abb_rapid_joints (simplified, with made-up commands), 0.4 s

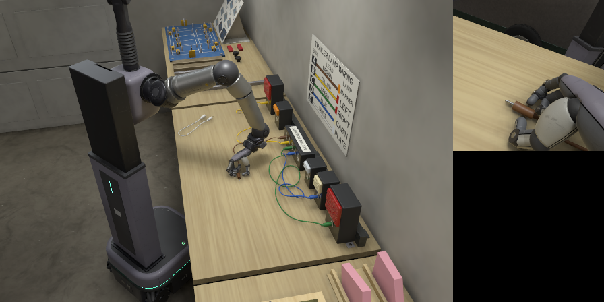R joints 150 54 -41 103 130 68 39, 121 -484 821, -39 -38 -84, -70 72 0, 13, tips 14 22 91, 14 57 92, 6 37 62, -9 34 55. Torso joints 735. Base. Camera -832 -1280 1845, 60 54 -59, 65 -76 -4
MoveAbsJ [149.8,54.0,-41.0,103.0,129.5,68.3,38.8], v10, fine, tool0;
g_MoveTo 12.7;
Set_thumb [13.8,21.7,90.8];
Set_index [14.2,56.9,92.0];
Set_middle [5.6,37.0,61.9];
Set_ring [-8.6,33.7,55.1];
Set_torso [735.0];
Set_base [0.0,0.0,0.0];

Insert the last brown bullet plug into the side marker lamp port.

MoveAbsJ [149.4,54.4,-40.9,102.8,129.2,67.9,39.0], v10, fine, tool0;
Set_thumb [13.8,21.7,90.4];
Set_index [14.1,57.6,92.0];
Set_middle [4.7,36.0,62.5];
Set_ring [-8.6,33.7,55.2];
Set_base [0.1,-0.1,0.0];
